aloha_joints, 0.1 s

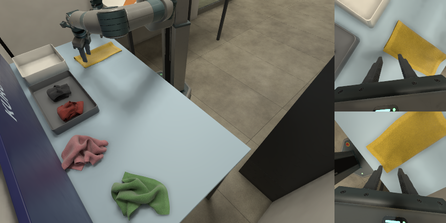R joints 92 26 -89 137 92 -88 48, 383 -64 84, -1 3 -100, 89 -45 -2, 51. L joints 108 40 -113 118 98 -58 41, 548 123 85, 7 -26 -96, -55 -82 18, 51. Torso joints 614. Base. Camera 531 1199 765, -27 -56 -79, -90 44 0
[1.893, 0.696, -1.980, 2.054, 1.705, -1.015, 0.710, 0.40, 1.606, 0.454, -1.558, 2.388, 1.604, -1.538, 0.829, 0.40, 0.614, 0.000, 0.000, 0.000]

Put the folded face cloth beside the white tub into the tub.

[1.898, 0.686, -1.977, 2.090, 1.685, -1.027, 0.591, 0.40, 1.586, 0.507, -1.540, 2.363, 1.596, -1.513, 0.558, 0.40, 0.613, 0.000, 0.000, -0.001]
